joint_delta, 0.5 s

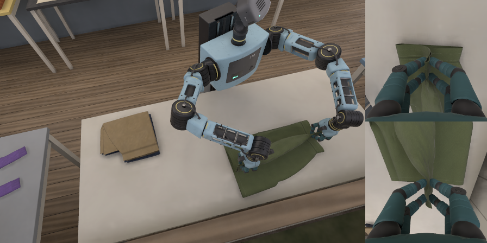R joints 112 52 -113 92 109 -89 55, 487 -267 121, -12 4 -99, 94 -32 -13, 2, tips 18 -5 131, 19 13 131, -19 12 131, -19 -5 131. L joints 101 16 -113 56 -66 92 17, 550 144 81, -22 8 -97, 92 -32 -24, 1, tips 19 12 130, 19 -5 132, -19 -6 132, -19 11 131. Torso joints 615. Base. Camera 658 -642 1041, -47 24 -85, 53 85 -6

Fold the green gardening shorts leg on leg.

R616579560689580397643498t500528481i500459470m500459469r500538467 L598624500724527514587499t500473484i500539467m500539467r500459469 B500500500
